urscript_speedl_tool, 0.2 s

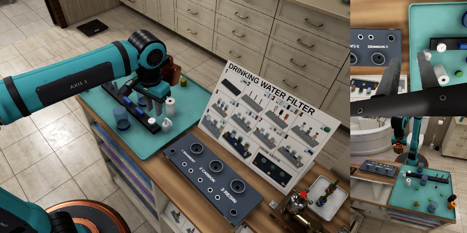R -85 609 585, 1 100 -1, -80 1 59, 28. Camera 844, -2 74 67, 100 3 0

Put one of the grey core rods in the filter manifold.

speedl(in_tool([-0.076, 0.220, 0.044, 0.00, -0.03, 0.07]), a=5)
rq_move(190)
